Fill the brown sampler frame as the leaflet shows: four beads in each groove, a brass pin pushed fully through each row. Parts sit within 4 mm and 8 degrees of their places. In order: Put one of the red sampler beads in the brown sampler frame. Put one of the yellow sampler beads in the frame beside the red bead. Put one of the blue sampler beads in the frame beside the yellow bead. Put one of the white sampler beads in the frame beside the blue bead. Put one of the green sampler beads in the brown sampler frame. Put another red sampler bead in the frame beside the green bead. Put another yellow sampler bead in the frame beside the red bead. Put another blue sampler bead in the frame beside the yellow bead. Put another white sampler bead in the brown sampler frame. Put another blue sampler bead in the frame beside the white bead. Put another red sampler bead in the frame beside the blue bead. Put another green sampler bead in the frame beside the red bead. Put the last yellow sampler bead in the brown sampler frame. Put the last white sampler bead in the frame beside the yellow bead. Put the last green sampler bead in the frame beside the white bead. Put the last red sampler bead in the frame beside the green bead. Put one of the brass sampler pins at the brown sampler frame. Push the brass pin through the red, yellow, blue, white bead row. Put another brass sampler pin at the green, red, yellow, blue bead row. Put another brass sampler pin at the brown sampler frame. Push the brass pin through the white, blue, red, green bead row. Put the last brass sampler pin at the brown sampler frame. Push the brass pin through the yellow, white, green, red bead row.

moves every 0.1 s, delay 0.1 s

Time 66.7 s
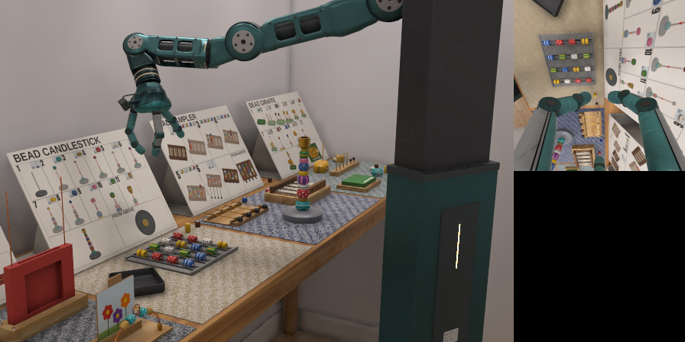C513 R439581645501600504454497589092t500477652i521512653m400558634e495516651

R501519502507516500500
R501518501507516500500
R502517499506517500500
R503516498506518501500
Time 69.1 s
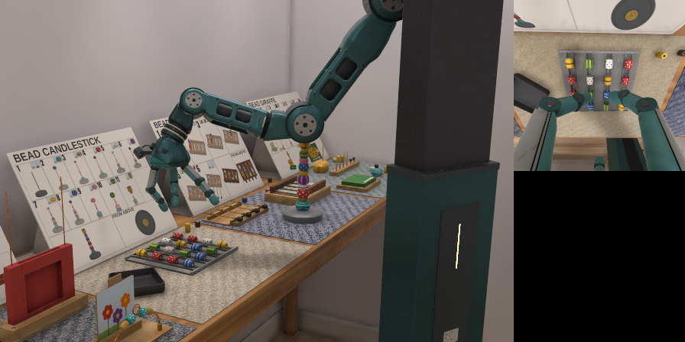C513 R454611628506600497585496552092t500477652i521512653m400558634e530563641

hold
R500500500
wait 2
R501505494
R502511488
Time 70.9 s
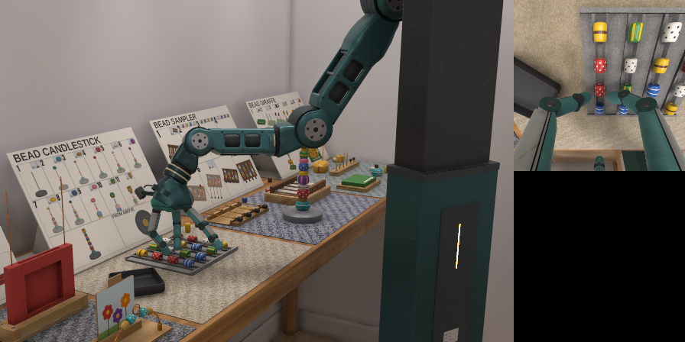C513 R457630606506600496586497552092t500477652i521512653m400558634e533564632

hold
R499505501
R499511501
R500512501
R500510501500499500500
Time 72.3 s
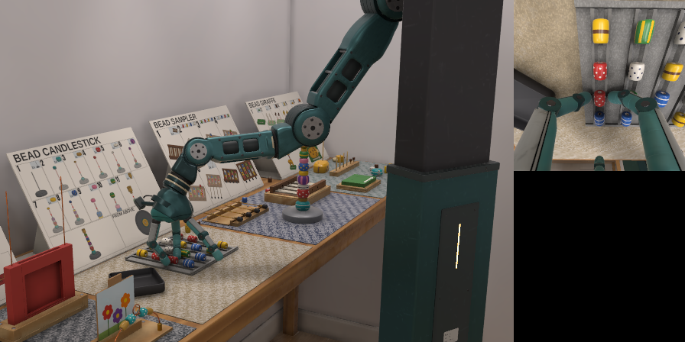C513 R457636606506600496585497552091t500478652i520512653m400558634e531563631

Rt500502500i496498500
Ri496498499
Ri496498499
Rt500501500i495497499
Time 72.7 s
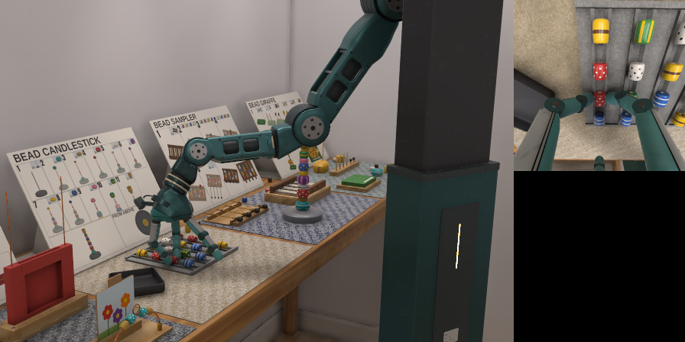C513 R457636606506600496585497552085t500482653i516510653m400558634e532563631

Rt500502500
Ri495497499
Rt500503499i494497498
Rt500504498i494496497
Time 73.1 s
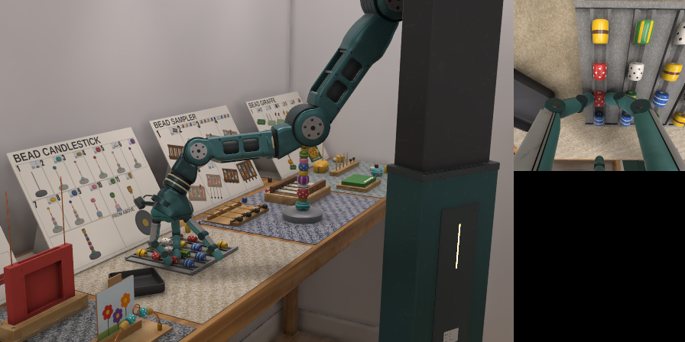C513 R457636606506600496585497552084t500482653i515509654m400558634e532563631

hold
R500498500
R500489500
R500478501
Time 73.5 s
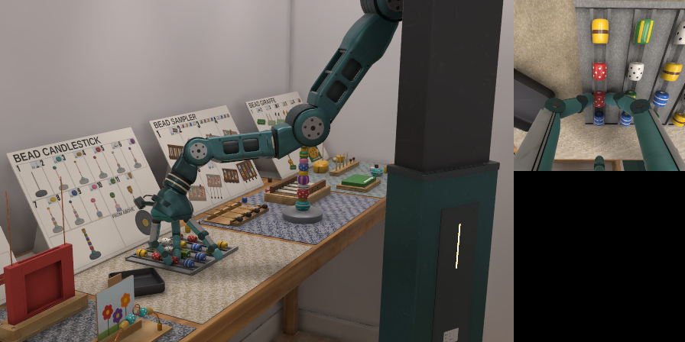C513 R457635606506600496585497552084t500482652i515509653m400558634e532563631

R502469509
R505466519
R509474534
R512485547
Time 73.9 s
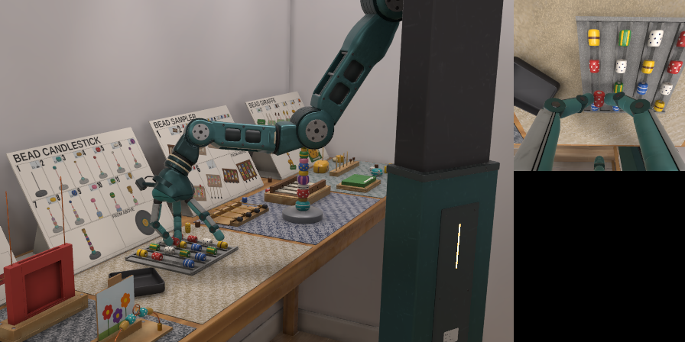C513 R458623610505600496585497552084t500482653i515508653m400558634e535565634

R513493553
R513495554501500499500
R514495554
R514496554
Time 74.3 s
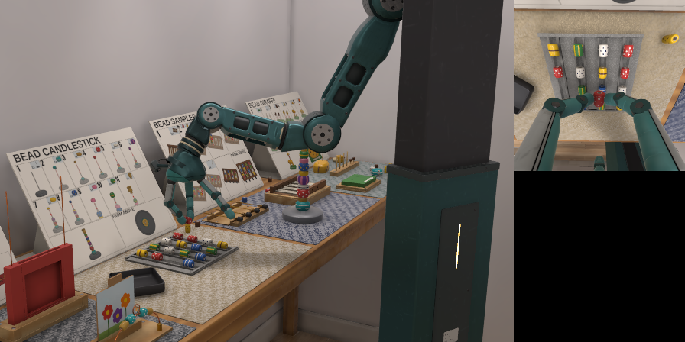C513 R464618634506600497585497552084t500482653i515508653m400558634e542570644

R514497554
R514498553
R514499553
R515499553
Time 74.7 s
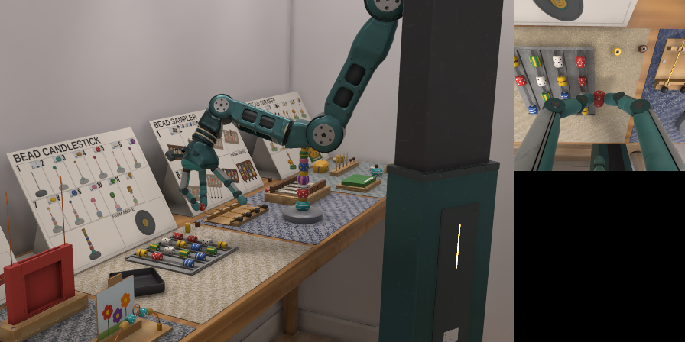C513 R470617655506600497585497552084t500482653i515508653m400558634e545570650

R515499553
R516499553500501499500
R516500552
R517500552
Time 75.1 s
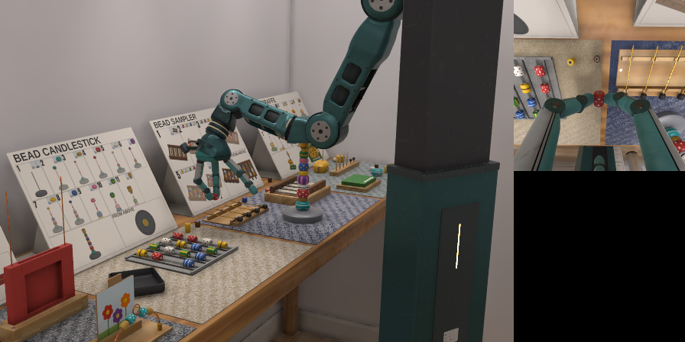C513 R477617678506600496585497552084t500482653i515508653m400558634e546569658

R518500553
R519500552
R520500551
R522500550
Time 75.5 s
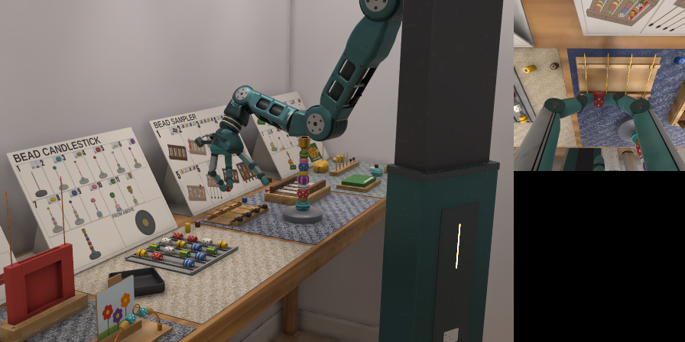C513 R485617700506600496586497552084t500482653i515508653m400558634e546566669

R525501549
R529501547
R534502542
R540503537
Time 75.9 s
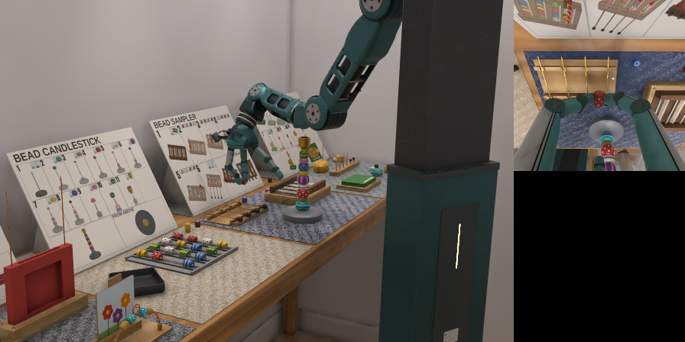C513 R498617724506600496585497552084t500482653i515508653m400558634e549561683

R546504529
R549505522
R552506516
R551505513
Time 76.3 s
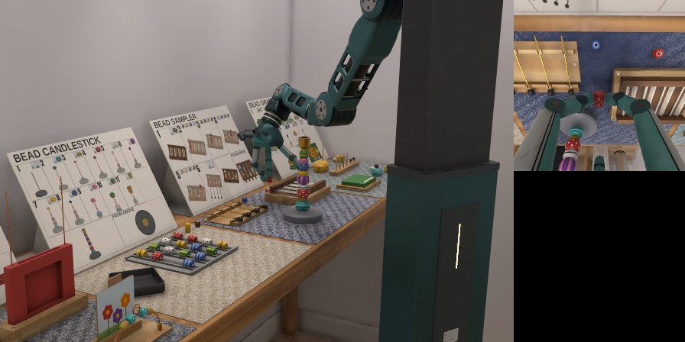C513 R515619735506600496586497552084t500482653i515508653m400558634e556561686

R544506509
R534505507
R521504505
R510503502
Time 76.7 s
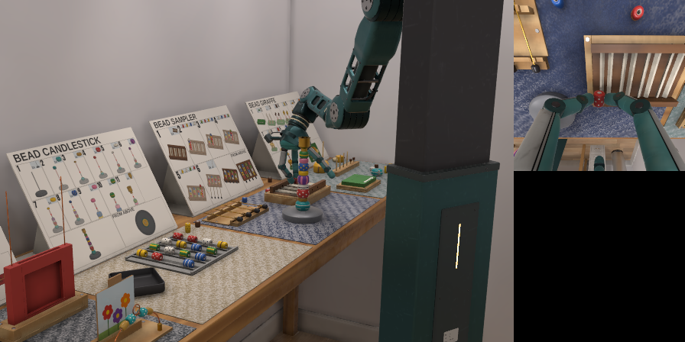C513 R535621739506600496586497552084t500482653i515508653m400558634e564563687

R504502500
hold
hold
hold
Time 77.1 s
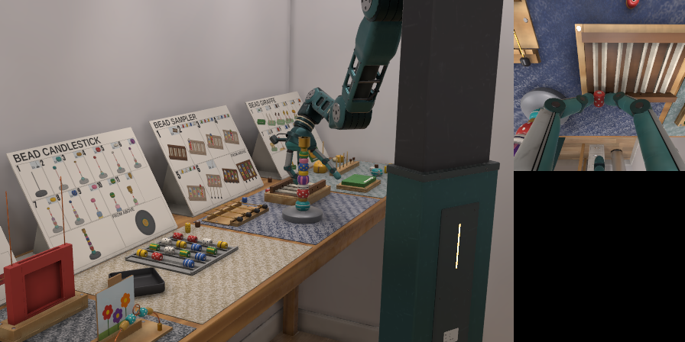C513 R537622740506600496586497552084t500482653i515508653m400558634e565563687

hold
R499508501
R499516502
R499515501
R499509501
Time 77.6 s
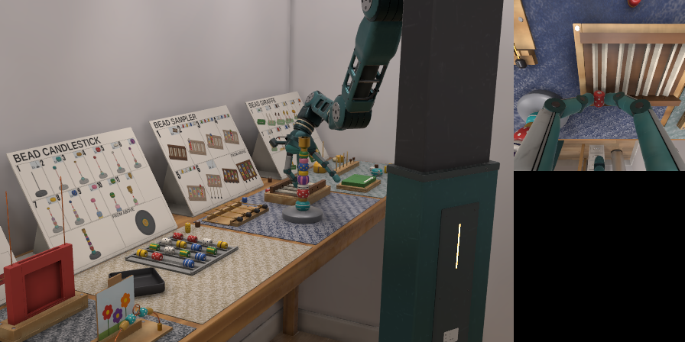C513 R537626740506600496586497552084t500482653i515508653m400558634e565563687

R500506500
R502504499501500500500
R502502499
R502501499
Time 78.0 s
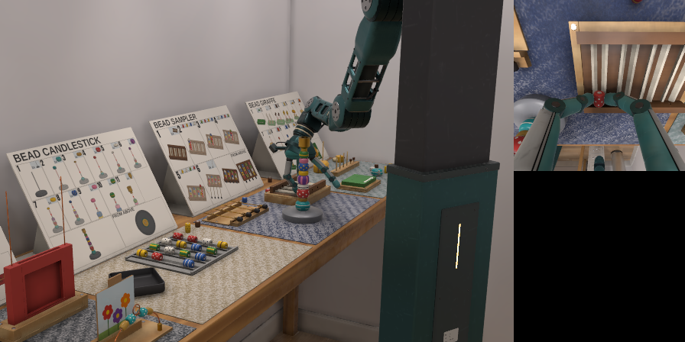C513 R537629740506600497586496552084t500482653i515508653m400558634e565563687

hold
hold
hold
Rt500496499i503502500
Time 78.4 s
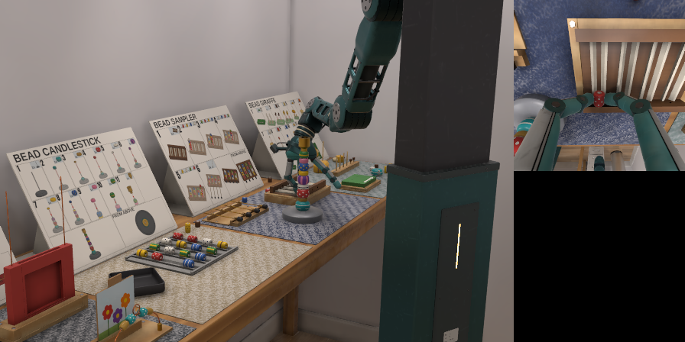C513 R538629740506600497586496552084t500482653i515508653m400558634e565563687

hold
Rt500496499
Rt500495500i503502500
Rt500497501i503502500
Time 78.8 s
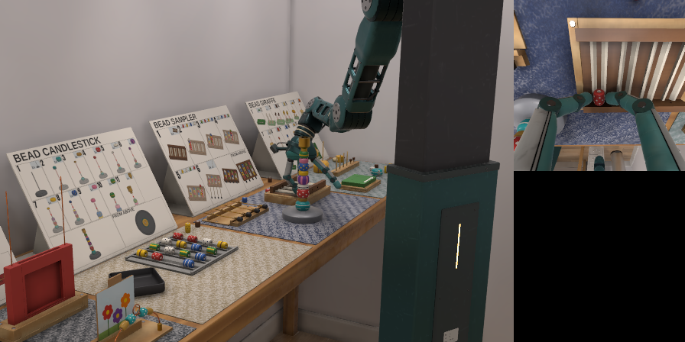C513 R538629740506600497586496552089t500478652i517510653m400558634e565563687

Rt500499501
hold
Rt500501500
Ri500500499
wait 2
R500489500
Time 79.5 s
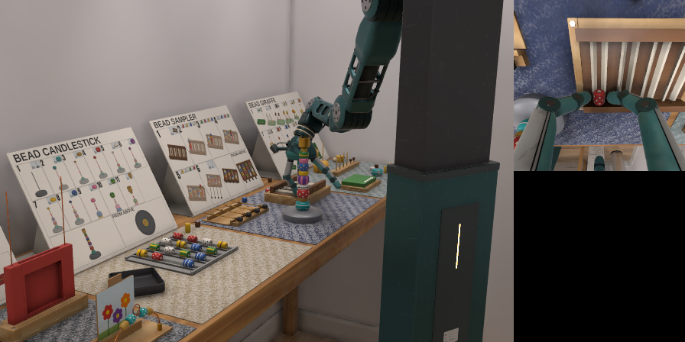C513 R538629740506600497586496552091t500476652i520511652m400558634e565563687

R497479499
R484480497
R469486494
R457492492
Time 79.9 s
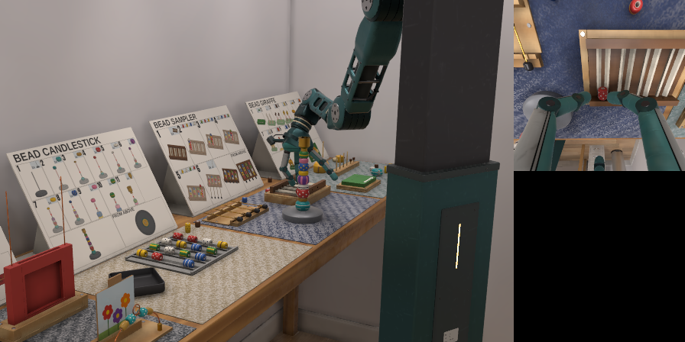C513 R533622739506600497586496552092t500476652i520511652m400558634e564563686

R451496490
R451498488
R453498485
R455498479
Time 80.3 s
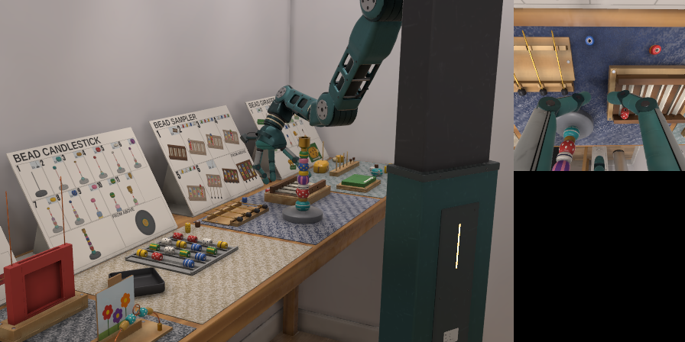C513 R513621734507600497586495552092t500476652i520511652m400558634e555561687

R459498472
R468499463
R476499457
R484499453
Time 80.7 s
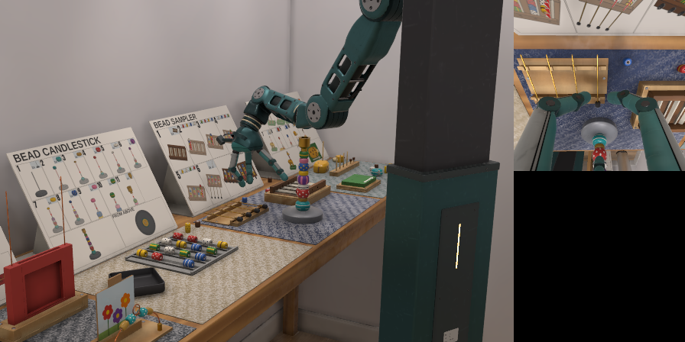C513 R497620721507600497585495552092t500476652i520511652m400558634e548562681

R490499451
R495501450
R497501450
R499502450
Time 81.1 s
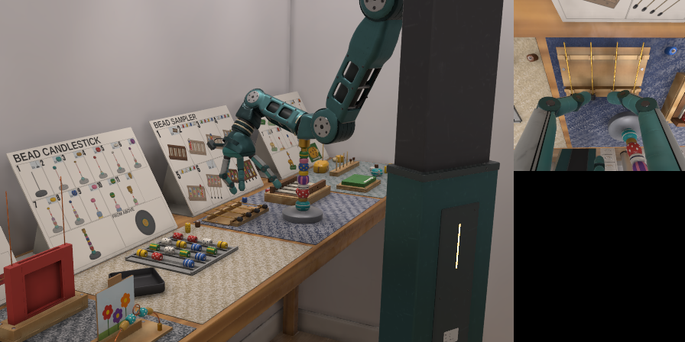C513 R492620699507600498586495552092t500476652i520511652m400558634e551569667

R499502451
R500502454
R501501460
R500501471
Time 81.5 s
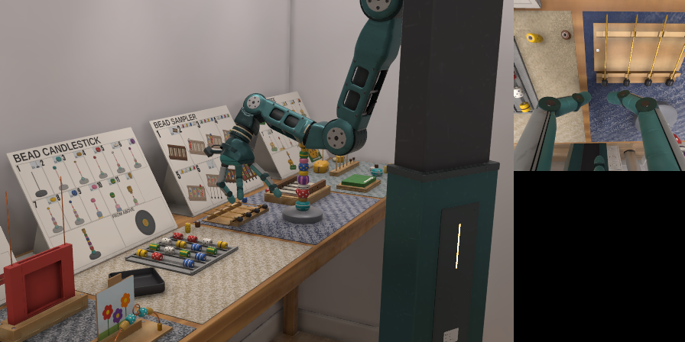C513 R492620679507600498586495552092t500476652i520511652m400558634e557573655

R500501481
R500501491
hold
hold
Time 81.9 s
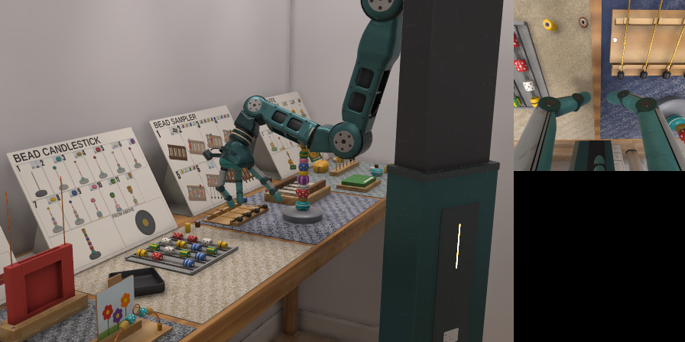C513 R492621672507600497586496552092t500476652i520511652m400558634e560575651

hold
B505500500
B517500500
B530500503
B536501510
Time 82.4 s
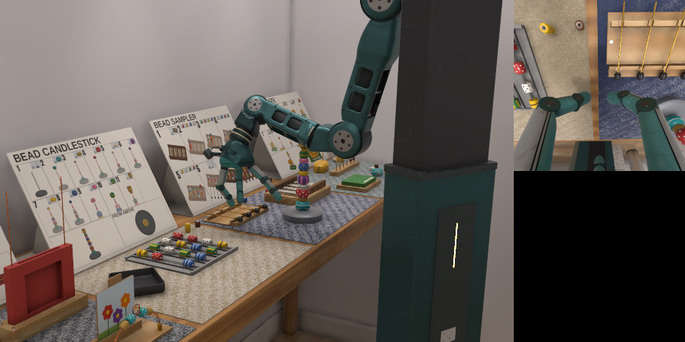C513 R492620675506600498586496550092t500476652i520511652m400558634e559575654

B532501511
B519501509
R502498496
hold
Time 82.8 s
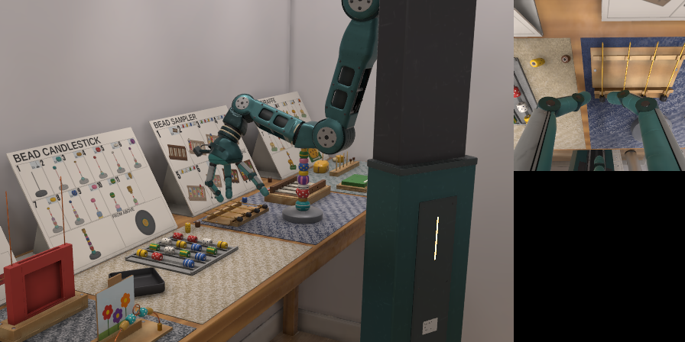C513 R483621687507600496586496551092t500476652i520511652m400558634e552575665

hold
hold
hold
hold
